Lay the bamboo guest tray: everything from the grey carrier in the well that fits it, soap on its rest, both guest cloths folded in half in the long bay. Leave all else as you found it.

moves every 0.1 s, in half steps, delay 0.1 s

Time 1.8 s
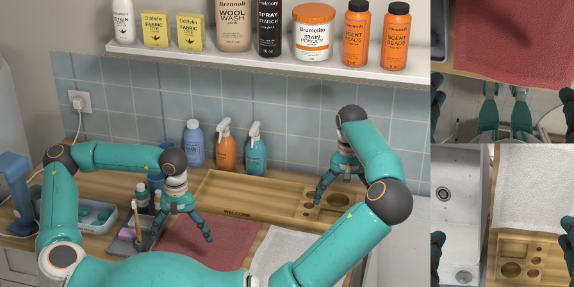C533 R571762590500600501402500518126t500425646i512574647m488574647e576709515 L464789592499600499598501482126t500575645i512426647m488426647e391736606

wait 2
B500501499
B501502498
B502504498
B502505497
B502506496
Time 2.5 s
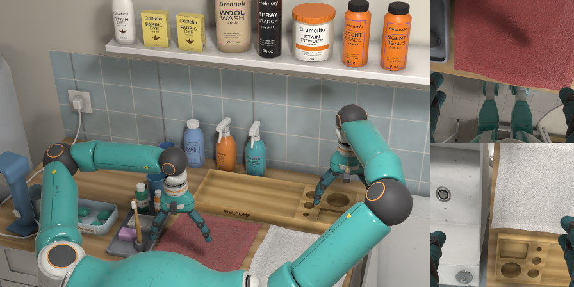C533 R570762589500600501402500519126t500425646i512574647m488574647e576709515 L464789592499600500598501481126t500575645i512426647m488426647e391736607

B503506495
B503507495
B503508495
B503509494
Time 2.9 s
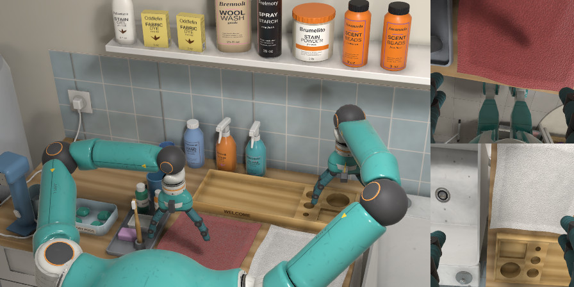C533 R569762590500600501402500520126t500425646i512574647m488574647e574709515 L463789594499600499598501480126t500575645i512426647m488426647e390736609

B504509493
B504509493
B504510493
B504510493
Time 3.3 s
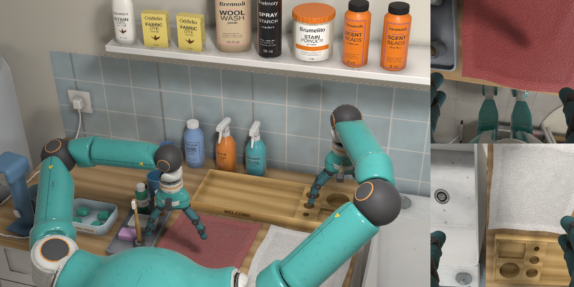C533 R567762590500600501402500522126t500425646i512574647m488574647e570709515 L461789596499600500598501478126t500575645i512426647m488426647e388736613

B504510493
B504509494
B504509494
B504509494
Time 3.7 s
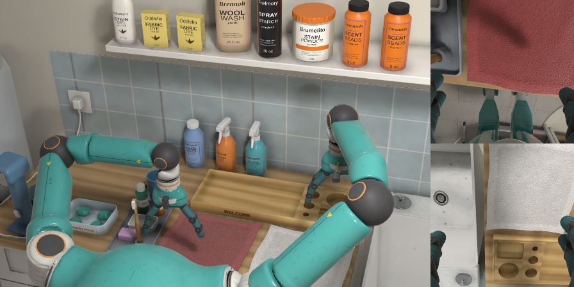C533 R565762590500600501403500524126t500425646i512574647m488574647e567709515 L459789598499600499597501476126t500575645i512426647m488426647e387736617

B503508494
B503507495
B503507495
B502506496
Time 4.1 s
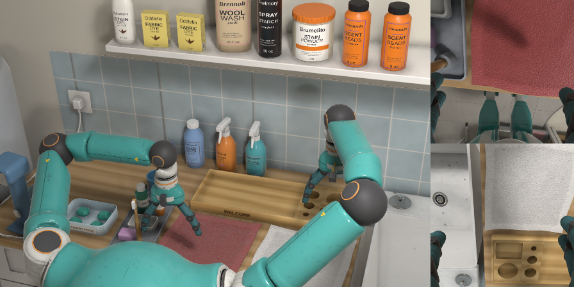C533 R563762590500600501403500525126t500425646i512574647m488574647e564709515 L457789600499600499597501474126t500575645i512426647m488426647e386736620

B502504497
B501503498
B501503498
hold
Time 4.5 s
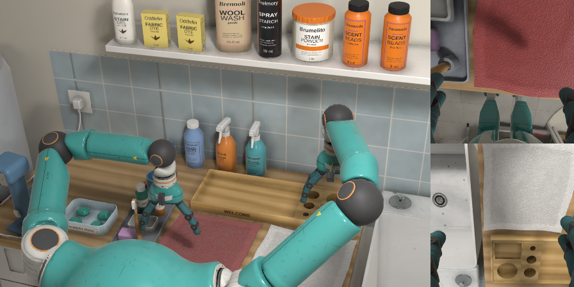C533 R563762590500600501404500526126t500425646i512574647m488574647e562709516 L457789601499600499596501473126t500575645i512426647m488426647e385736622

hold
hold
B500501499
hold
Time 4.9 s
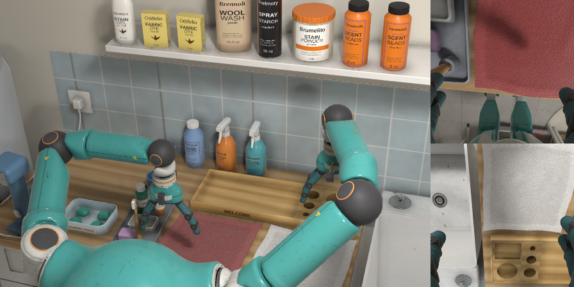C533 R562762590500600501404500527126t500425646i512574647m488574647e562709516 L456789602499600499596501473126t500575645i512426647m488426647e385736622

B501502499
B502503498
B502503498
B501503498
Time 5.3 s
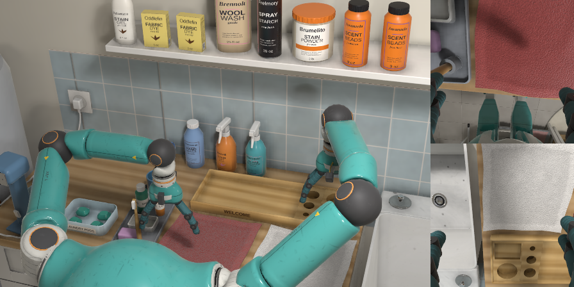C533 R562762590500600501404500527126t500425646i512574647m488574647e561709516 L456789602499600500596501473126t500575645i512426647m488426647e385736623

B501503498
B501504497
B502504497
B502505497
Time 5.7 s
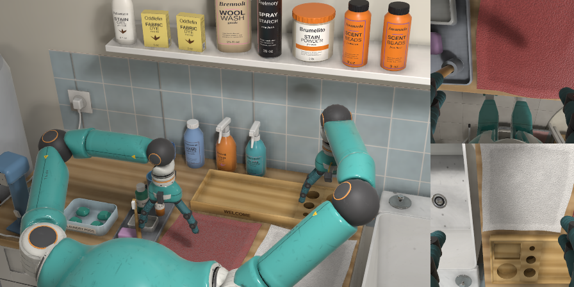C533 R561762590500600501404500528126t500425646i512574647m488574647e560709516 L455789603499600500596501472126t500575645i512426647m488426647e384736625

B502505497
B502505496
B502505496
B502505497
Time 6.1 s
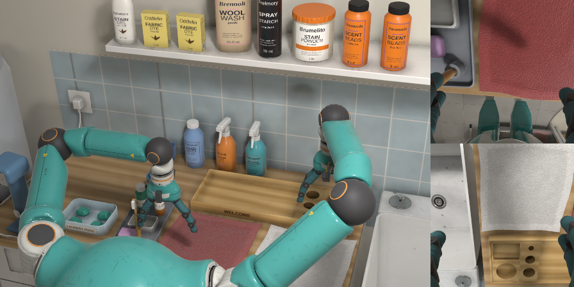C533 R560762591500600501404500529126t500425646i512574647m488574647e558709516 L455789604499600500596501471126t500575645i512426647m488426647e384736627

B502505497
B502505496
B502504496
B502504497
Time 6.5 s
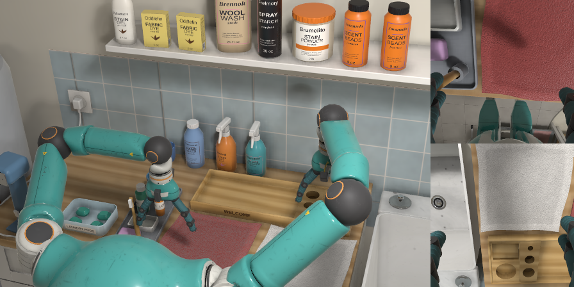C533 R559762591500600501405500530126t500425646i512574647m488574647e556709516 L454789606499600500595501470126t500575645i512426647m488426647e383736629

B502504497
B502505497
B502504497
B501504498
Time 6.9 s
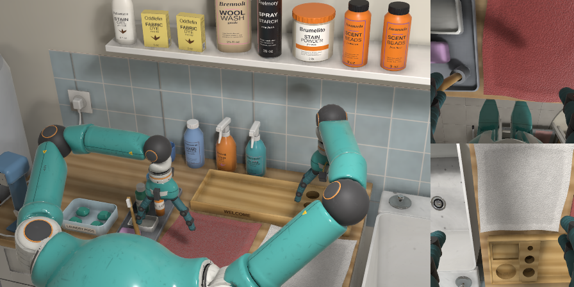C533 R559762591500600501405500531126t500425646i512574647m488574647e555709516 L453789607499600500595501469126t500575645i512426647m488426647e383736630

B501503498
B501503498
Lm500498499 B501503498
Lm500497499
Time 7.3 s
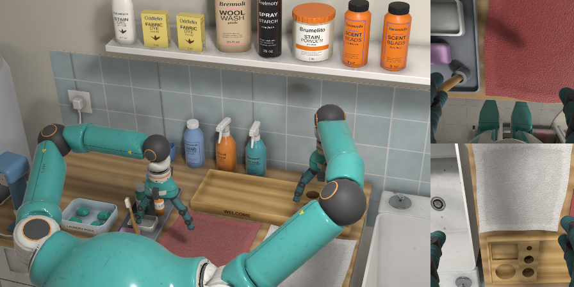C533 R558762591500600501405500531126t500425646i512574647m488574647e554709516 L453789607499600500595501469126t500575645i512426647m488428647e382736632

B501501499
B501501499
Lm500497499
Lm500499499
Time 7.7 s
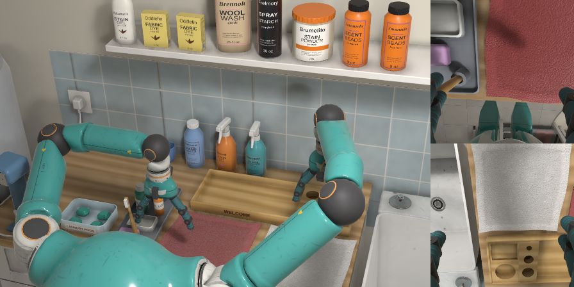C533 R558762591500600501405500532126t500425646i512574647m488574647e553709517 L452789608499600500595501468126t500575645i512426647m488426647e382736632

Lm500501500
hold
hold
hold
R495514485500496500500t500506500i500494500m500494500 L493492517t500493500i500507500m500508500
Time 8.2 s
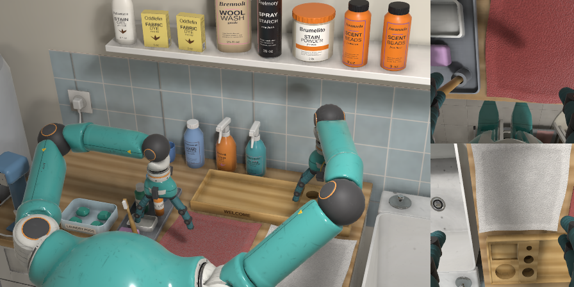C533 R558762591500600501405500532126t500425646i512574647m488574647e553709517 L452789608499600500595501468126t500575645i512426647m488426646e382736632

R490530467500492500500t500512500i500488500m500488500 L482484536502500499500t500488500i500512500m500513500
R483548448500490500500t500511500i500489500m500489500 L462470553504500498500t500489500i500511500m500512500
R479560435498486501500t500509499i500490499m500490499 L443462560504500500500t500491500i500511500m500511500
R476562434498484501500t500507500i500489500m500489500 L438462551504500500500t500493500i500511500m500512500
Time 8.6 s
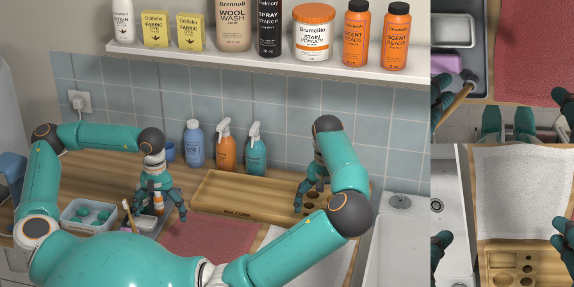C533 R556768585501600501404500527110t500436646i512563647m488563647e558714510 L448786615500600501595500468110t500564646i512437647m488438647e376736632

R479554444498486501500t500506500i500489500m500489500 L443466542t500494500i500511500m500512500
R479552450498488501500t500506500i500488500m500488500e558662496 L445466537504500498500t500494500i500511500m500512500
R472560445498484501500t500507500i500489500m500489500e535656498 L433462540504500500500t500493500i500511500m500512500
R460568437498480501500t500507500i500489500m500489500 L417454544506500499500t500493500i500511500m500512500e423486467
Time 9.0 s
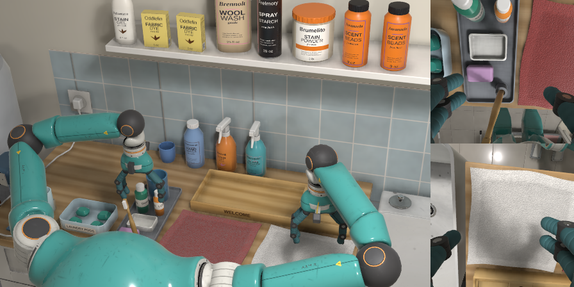C533 R551781572500600501401500516089t500444646i512550647m488550647e572745504 L435778625501600503595500468088t500556646i512450647m488452647e361734629

R435556463498476501500t500508500i500488500m500488500 L411452545506500499500t500492500i500511500m500512500e420484460
R415538500497472499500t500509500i500488500m500488500 L413452541t500491500i500512500m500512500
R429520520497478499500t500509500i500495500m500495500 L433466531503500501500t500491500i500512500m500512500
R459504521498488501500t500509500i500495500m500495500e495430516 L458480519t500491500i500512500m500506500
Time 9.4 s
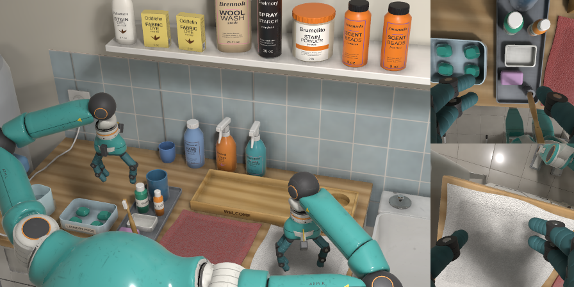C533 R538793565501600500400501498065t500453646i512536647m488536647e574756504 L417768634502600507595500468065t500547646i512463647m488466647e345731621

R476498519502494504500t500510500e499482525 L474486511503500501500t500490500i500506500m500505500
R479496520502496504500t500502499i500496499m500496499e506524544 L479486511t500488500i500506500m500504500
R475496521501494502500t500511498i500489498m500489498 L475486513502500499500t500488500
R476496523500494500500t500502500i500499500m500499500 L474486511t500497499i500505499m500504499
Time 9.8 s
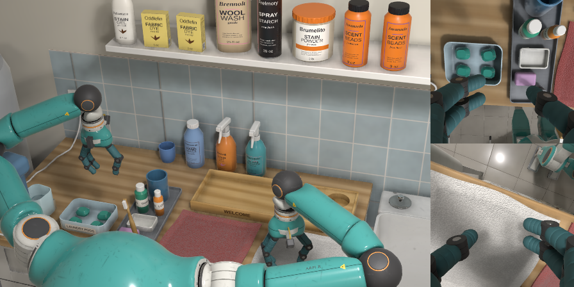C533 R531793569500600500400500492051t500463646i512531647m488531647e574750510 L410764638502600508595500468044t500534646i512474647m488474647e340731618

R475498521500494500500t500511498i500494499m500494499e501544564 L472488512t500498500i500501500m500501500
R460494536500492500500t500500501i500505501m500505501e495554597 L455476518502500499500t500494498i500503499m500503499
R436488555498486501500e480536631 L431462528504500500500t500486497i500508498m500508498
R419484570500480500500t500497501e464514643 L414454534506500499500t500497500i500499500m500499500
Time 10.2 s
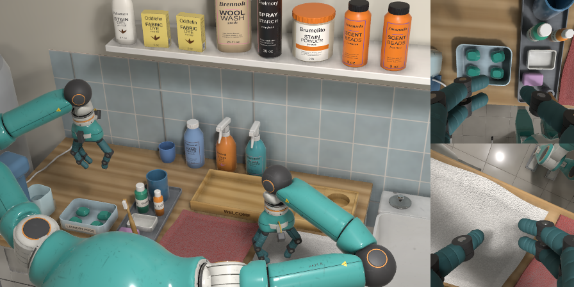C533 R524792575500600500401500487038t500471644i512526646m488526646e574760526 L403760641503600509595500468034t500528646i512477647m488477646e335731614

R414486574500480500500e450512641 L411456536m500497501
R415486572500480500500e440510631 L423462529504500498500
R416484573500480500500 L445470521
R416484573503480501500e431484599 L469482513503500501500
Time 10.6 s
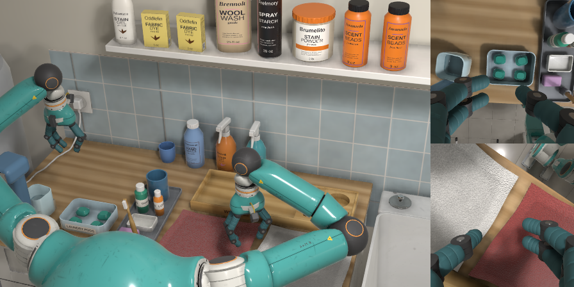C533 R506789590500600499404500472045t500468646i512531647m488531647e564763556 L385751648505599512595499468030t500524645i512477646m488477646e327731607

R415486572503480501500e435456580 L487494506
R415486572501480502500e436436565
R416486573501480502500e434428555
R416486573501480502500e428426549
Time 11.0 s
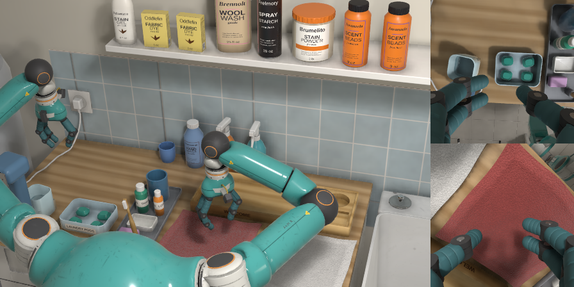C533 R488785606501600499409500458045t500468646i512531647m488531647e550755575 L380748650504599513595500468031t500525645i512477646m488476647e326731606

R416486573501480502500e423428543 L500500500
R416486573501480502500e415438540
R416482573504480503500e410458538
R416486573503480501500
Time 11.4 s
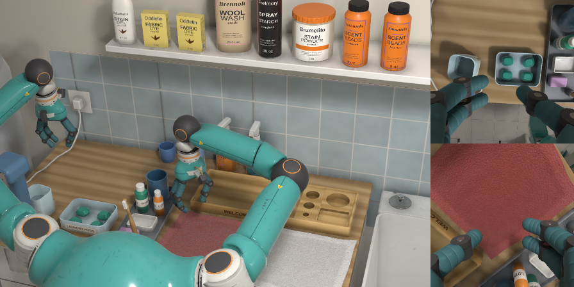C533 R470782622501600499416500445045t500468646i512531647m488531647e532739586 L380748650504599513595500468031t500525645i512477646m488476647e326730606

R416486573501480502500
R417492571501480502500
R419494570501482502500
R437510554501486502500
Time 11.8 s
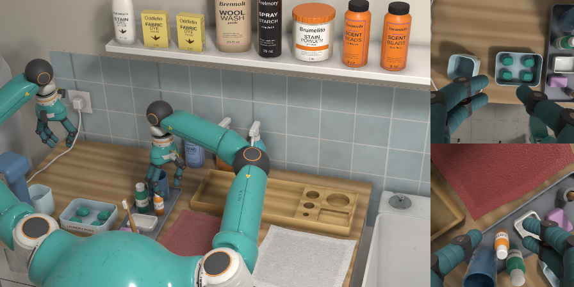C533 R452779638501600499426500433045t500468646i512531647m488531647e509736594 L380748650504599513595500468031t500525645i512477646m488476647e326730605

R466530530503492501500
R488530513
R500514504501498502500
hold
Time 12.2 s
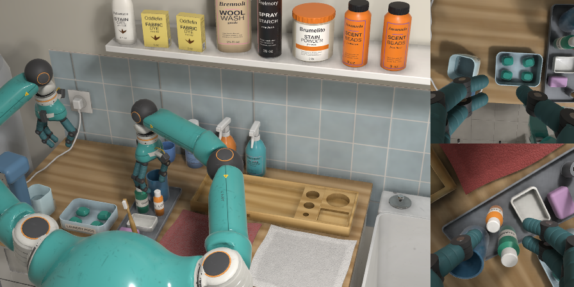C533 R443783646501600500430500428045t500468646i512531647m488531647e496739596 L380748650504599513595500468031t500525645i512477646m488476647e326730605

R500500500
hold
R502502504500498500500
R507502510500492500500
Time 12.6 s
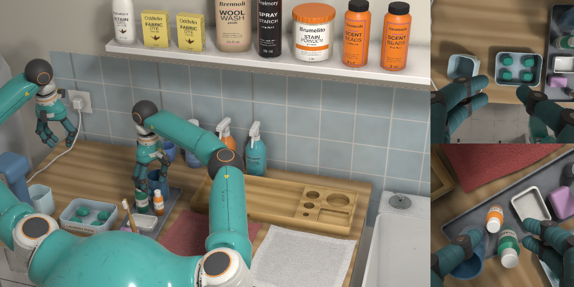C533 R443784646500600500431500428045t500468646i512531647m488531647e496739596 L380748650504599513595500468031t500525645i512477646m488476647e326730605

R509514513500488500500
R506534513500488500500
R504552509
R502562504
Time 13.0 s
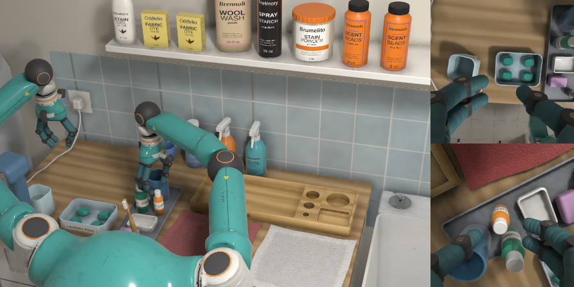C533 R444787648500600500436500423045t500468646i512531647m488531647e496741596 L380748650504599513595500468031t500525645i512477646m488476647e326730605

R500558500
R499544498501498502500
R500526500
R502510499500500500500
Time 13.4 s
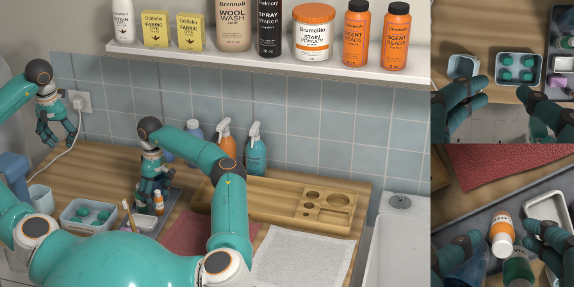C533 R444799649500600500437500422045t500468646i512531647m488531647e498747597 L380748650504599513595500468031t500525645i512477646m488476647e326730605

R500502500
hold
Rt500501500i500499500m500499500
Rt500509500i500491500m500491500
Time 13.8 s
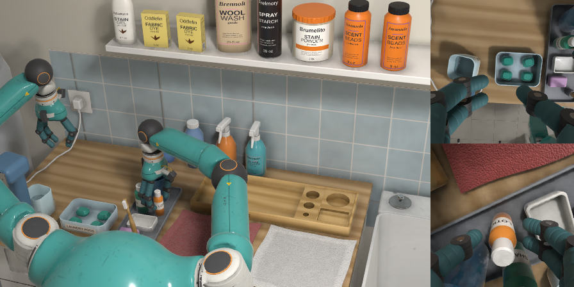C533 R444800649500600500437500422045t500468646i512531647m488531647e498748597 L380748650504599513595500468031t500525645i512477646m488476647e326730605

Rt500512500i500488500m500488500
Rt500506500i500495500m500495500
Rt500504499i500496499m500496499
Rt500504500i500496500m500496500
